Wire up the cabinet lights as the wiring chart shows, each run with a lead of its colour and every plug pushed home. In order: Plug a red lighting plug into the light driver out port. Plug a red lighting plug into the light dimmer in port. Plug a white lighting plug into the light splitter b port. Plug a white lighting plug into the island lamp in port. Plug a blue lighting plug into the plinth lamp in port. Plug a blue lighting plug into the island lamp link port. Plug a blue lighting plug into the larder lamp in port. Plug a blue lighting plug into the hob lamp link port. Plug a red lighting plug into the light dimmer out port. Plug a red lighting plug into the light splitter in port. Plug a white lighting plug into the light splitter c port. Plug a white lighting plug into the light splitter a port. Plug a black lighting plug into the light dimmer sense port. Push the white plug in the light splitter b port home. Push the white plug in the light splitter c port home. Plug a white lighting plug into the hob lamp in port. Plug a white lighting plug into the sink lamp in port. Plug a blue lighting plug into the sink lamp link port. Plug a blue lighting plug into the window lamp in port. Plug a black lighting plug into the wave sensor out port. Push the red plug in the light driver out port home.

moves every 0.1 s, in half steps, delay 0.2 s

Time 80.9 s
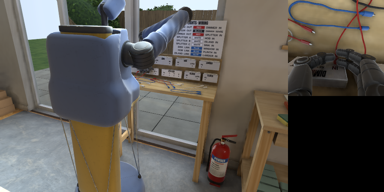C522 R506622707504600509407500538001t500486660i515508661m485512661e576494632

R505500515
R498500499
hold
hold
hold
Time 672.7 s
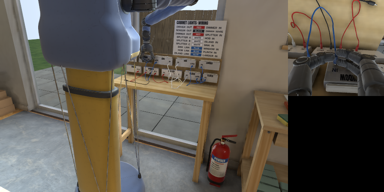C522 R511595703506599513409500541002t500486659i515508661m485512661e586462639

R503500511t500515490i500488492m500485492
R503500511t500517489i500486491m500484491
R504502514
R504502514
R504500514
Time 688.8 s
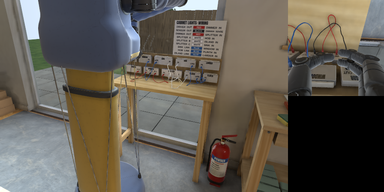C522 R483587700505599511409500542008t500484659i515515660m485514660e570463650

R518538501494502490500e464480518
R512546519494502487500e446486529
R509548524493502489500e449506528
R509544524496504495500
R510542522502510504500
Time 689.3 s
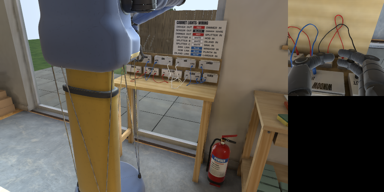C522 R489598701513599505411510544008t500484659i515515660m485514660e563462653

R511538520509516512500e543554481
R510534522514520520500e572560464
R508536521518522525500
R508536518520524526500
R500532516518516525500
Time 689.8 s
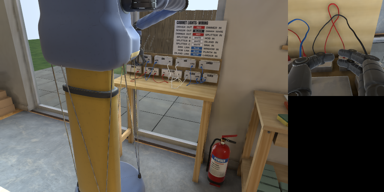C522 R492607707502599511418495556008t500484659i515515660m485514660e573475648

R494530515518502520500
R486530512518488517500
R481530509516476516500
R480526507514472515500
R481522505512474514500e529522475
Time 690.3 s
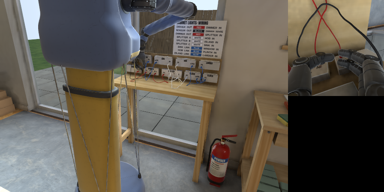C522 R490616712483595525418472550008t500484659i515515660m485514660e586487638

R484516504510480511500e519516483
R487510502506488506500
R491504499502494504500
hold
hold
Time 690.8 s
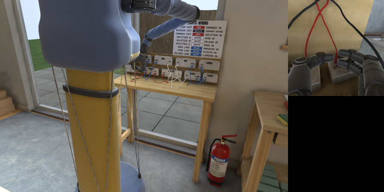C522 R487619713474593527415465538008t500484659i515515660m485514660e590491635

hold
R496504500502500501500
R490508501
R490510501
R492510502
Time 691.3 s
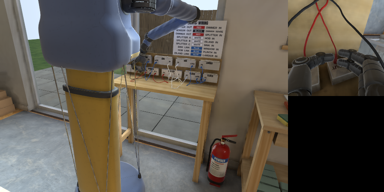C522 R486620713473592528415463538008t500484659i515515660m485514660e590492635

R495510501
R495510501
R495510501
R495508501
R495506501
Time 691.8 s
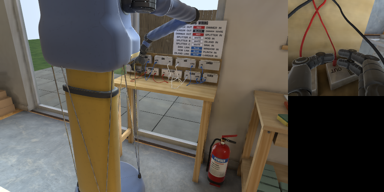C522 R485623714473592528415463538008t500484659i515515660m485514660e589494636

R496504500
R496504500
hold
hold
R498502499501498498500t500502500i500499500m500498500
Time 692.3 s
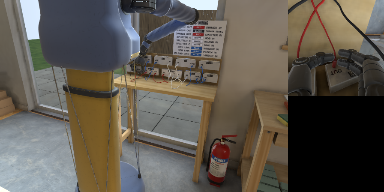C522 R485623714473592528415463538008t500484659i515515660m485514660e588495636

Rt500506500i500495500m500495500
hold
Rt500500499i500495500m500498500
Rt500498499i500495500m500500499
Ri500495500
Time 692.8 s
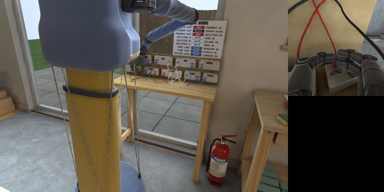C522 R485624714473592528414464537002t500487660i515510660m485512661e588495636

Ri500495500
Ri500495500
Rt500503499i500500499m500498499
Rt500506497i500499498m500496498
R499500502t500508496i500498497m500494497
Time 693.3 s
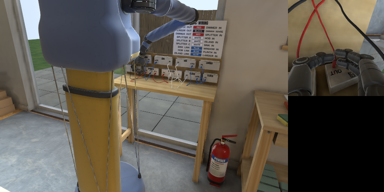C522 R485624714473592528414464537001t500485659i515504660m485512660e588495636

R498500503500502500500
R498500503t500505497m500495498
R500500504i500497499
R501502505
R503502506
